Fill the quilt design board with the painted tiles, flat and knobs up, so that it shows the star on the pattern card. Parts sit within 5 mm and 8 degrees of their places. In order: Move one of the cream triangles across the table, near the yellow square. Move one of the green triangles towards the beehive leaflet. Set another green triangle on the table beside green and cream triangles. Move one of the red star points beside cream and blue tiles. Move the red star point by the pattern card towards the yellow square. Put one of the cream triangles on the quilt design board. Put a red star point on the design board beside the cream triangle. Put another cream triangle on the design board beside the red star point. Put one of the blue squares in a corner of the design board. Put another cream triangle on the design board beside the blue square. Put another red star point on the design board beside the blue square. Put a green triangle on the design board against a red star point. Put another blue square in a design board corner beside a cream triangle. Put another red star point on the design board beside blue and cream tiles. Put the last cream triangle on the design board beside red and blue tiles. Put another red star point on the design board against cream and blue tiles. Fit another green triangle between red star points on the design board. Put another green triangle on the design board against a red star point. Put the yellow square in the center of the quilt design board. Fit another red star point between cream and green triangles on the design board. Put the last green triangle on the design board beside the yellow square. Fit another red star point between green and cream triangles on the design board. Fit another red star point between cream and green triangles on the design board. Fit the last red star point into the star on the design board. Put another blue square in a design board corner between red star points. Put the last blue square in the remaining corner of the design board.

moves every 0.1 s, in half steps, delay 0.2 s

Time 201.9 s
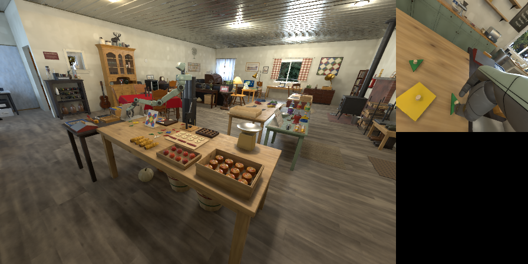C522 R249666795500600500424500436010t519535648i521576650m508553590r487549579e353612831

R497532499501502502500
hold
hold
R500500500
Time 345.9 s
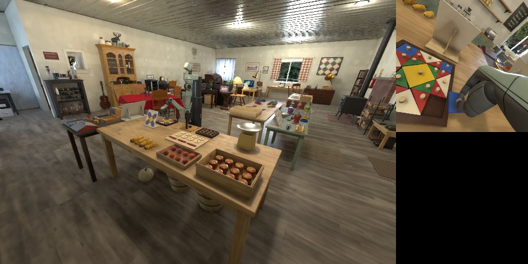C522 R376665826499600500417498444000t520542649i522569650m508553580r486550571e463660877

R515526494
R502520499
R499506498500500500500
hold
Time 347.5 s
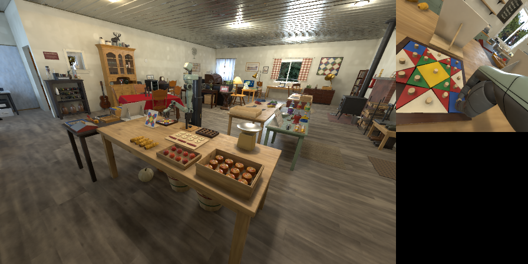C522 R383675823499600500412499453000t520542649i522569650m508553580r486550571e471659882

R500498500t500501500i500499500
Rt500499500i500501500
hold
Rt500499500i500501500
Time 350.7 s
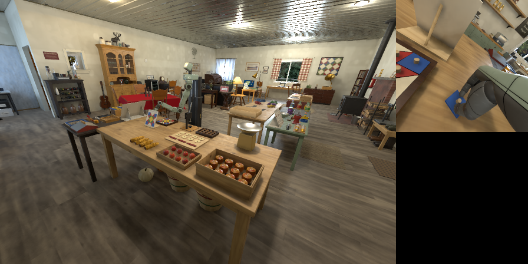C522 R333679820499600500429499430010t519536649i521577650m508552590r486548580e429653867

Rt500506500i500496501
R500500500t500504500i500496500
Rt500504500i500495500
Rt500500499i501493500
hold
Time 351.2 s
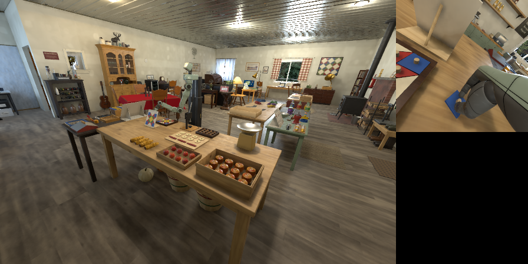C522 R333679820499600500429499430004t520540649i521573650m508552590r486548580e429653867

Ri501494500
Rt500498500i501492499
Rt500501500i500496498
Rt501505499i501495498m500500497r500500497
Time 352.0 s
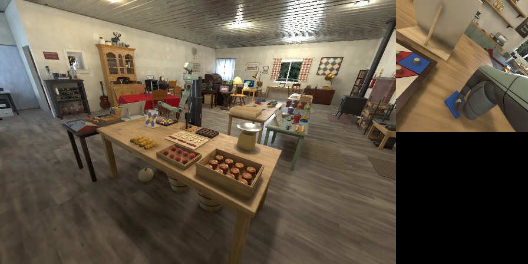C522 R333677820499600500429499430001t520539648i522566650m508553586r486548576e428653867

R557442486500490500500m500500496r500501497
R581460480500486500500
R594480476499482498500
R601494475501480497500t501504499m500500498r500501498
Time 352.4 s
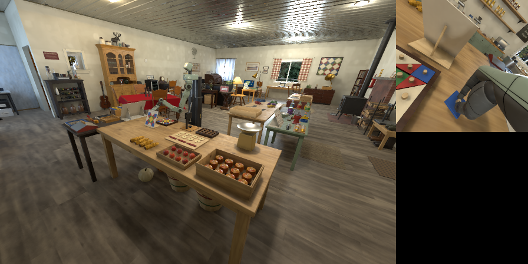C522 R344665817498600500434498425001t519540648i522567650m508553582r486549573e431654867

R601500475501482497500
R600502474499482498500
R600502474499480498500
R601502475501480497500
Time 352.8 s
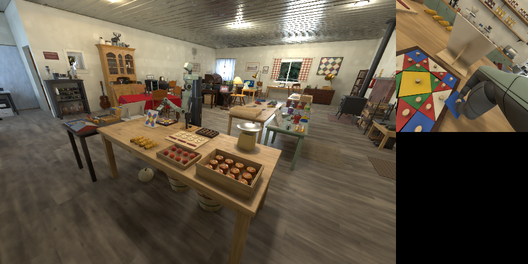C522 R366665812498600499445498417001t520540648i522566650m508553580r486550571e444657869

R601502475501480497500
R600502474499480498500
R600502474499482498500
R601502475499482498500
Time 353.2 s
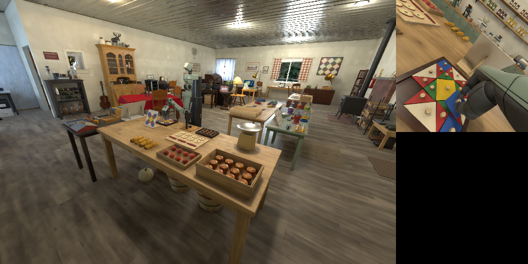C522 R388665806498600500458499409001t520540648i522566650m508553580r486550571e455659872

R599502476499480498500
R591502478499482498500
R578504479499486498500
R549516487499490498500
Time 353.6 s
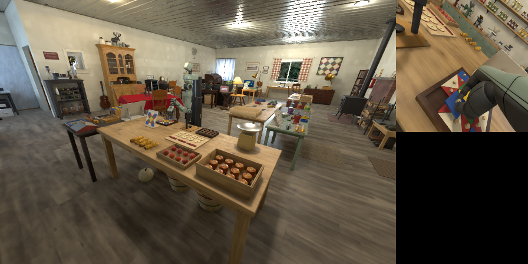C522 R409665801498600500470499405001t520540648i522566650m508553580r486550571e464660878

R521526493
R505520498
hold
R500502500499500498500
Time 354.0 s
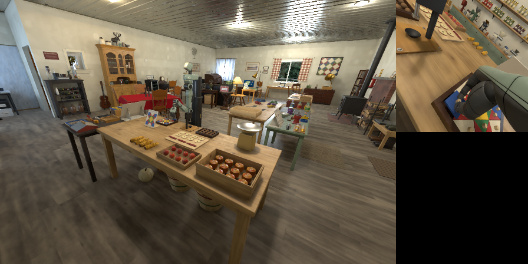C522 R415669799498600500474499403001t520540648i522566650m508553580r486550571e468660882

R500500500
R500502500
R498510496
R498520495
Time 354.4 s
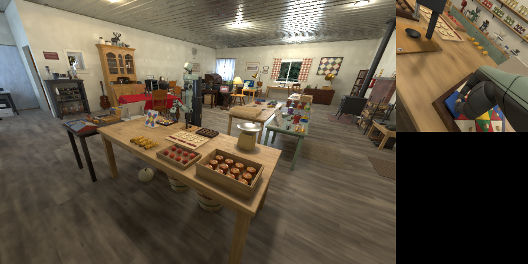C522 R415669799499600499474499403001t520540648i522566650m508553580r486550571e468660882

R498520495
R499516498
R500510500
R501508502
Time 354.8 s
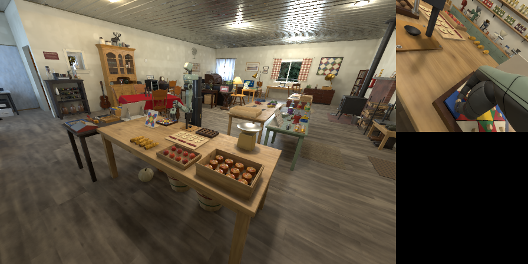C522 R415673798499600499474499403001t520540648i522566650m508553580r486550571e469659883

R500506500
R500506500500502500500
hold
hold
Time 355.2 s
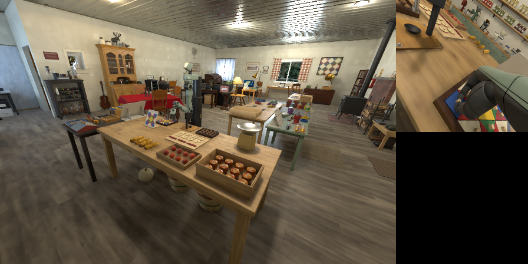C522 R415675798499600499474499404001t520540648i522566650m508553580r486550571e470659884

Ri500497499
R500498500t500501500i500499500
Rt500499500i500501500
hold
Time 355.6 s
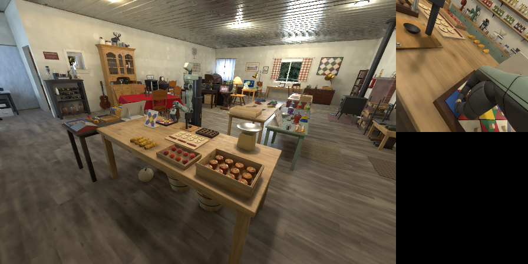C522 R415675798499600499473499404001t520539648i522567650m508553580r486550571e470659884

Rt500499500i500501500
Rt500499500i500501500
Rt500497500i499503500
R500494500t500495500i499507500m500500503r500499503
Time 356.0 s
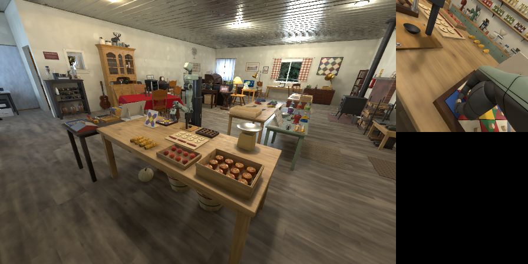C522 R415674798499600499473499404003t519538648i522568650m508553580r486550571e470659884

R500474500i499508500m500498504r500499505
R500450500t500498500m500498505r500499506
R502434499t500501500m500499504r500499505
R502432499t500502500r500499504
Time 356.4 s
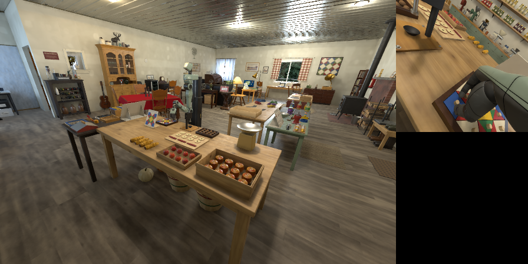C522 R415669798499600499473499404011t519533648i521575650m508551584r486549576e468660881

R500454500m500500503
Rm500501502
Rm500501502
Rm500501502
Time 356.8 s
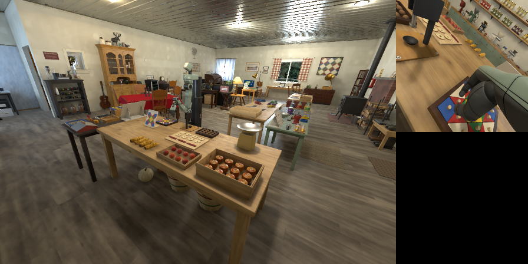C522 R415659798499600499473499404010t519535648i521577650m508551587r487548579e462660876

R500498500t500499501i499502500m500501502
R500482500t500495500i499505499
R500470500t500492500i499508499
R500478500t500489500i499511500
Rt500489500i499512500
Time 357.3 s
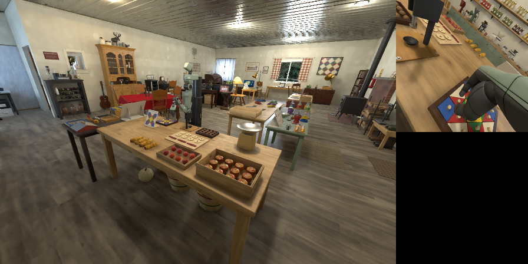C522 R415657798499600499473499404014t519533649i520579650m508552590r487548579e460660874

Rt500489500i499511500
hold
hold
hold
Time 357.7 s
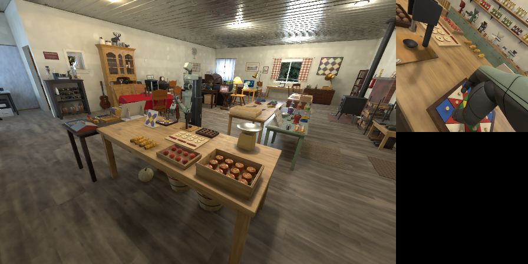C522 R415655798499600499473499404035t519519649i519594650m508552590r487548579e460660873

hold
hold
hold
hold
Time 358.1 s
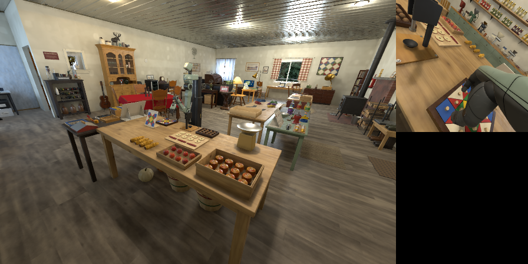C522 R415655798499600499473499404038t519517649i519595650m508552590r487548579e459660873

hold
hold
hold
hold
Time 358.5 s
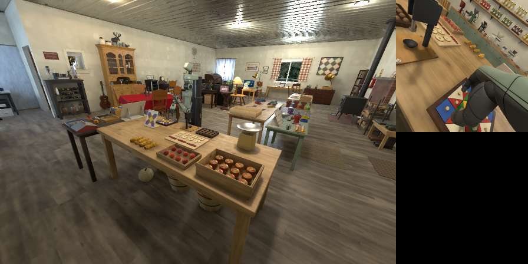C522 R415655798499600499473499404038t519517649i519595650m508552590r487548579e459660873

done
